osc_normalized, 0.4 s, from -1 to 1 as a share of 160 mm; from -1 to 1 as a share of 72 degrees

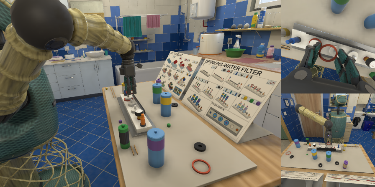R 640 -119 129, 1 1 -100, 2 -100 -1, 54. Base. Camera 495 -935 431, 23 90 -37, 96 -26 -5

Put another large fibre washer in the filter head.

[-0.034, -0.158, -0.091, 0.000, 0.000, 0.000, 0.08, 0.000, 0.000, 0.000]
